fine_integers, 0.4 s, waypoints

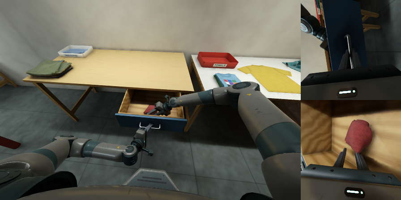R 590 49 646, 1 67 -74, -1 -74 -67, 36. L 467 34 697, 84 -32 -44, -46 0 -89, 12. Base. Head 5 48. Camera 134 7 1354, 66 6 -75, 9 -100 0
58994,4945,64611,-24050,146,-59,3629,46690,3446,69657,-14557,17734,-12384,1170,0,0,0,889,8380

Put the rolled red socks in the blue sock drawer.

58468,4462,67004,-24061,140,-56,3628,46433,3592,69748,-14552,17752,-12359,0,5,2,0,883,8379
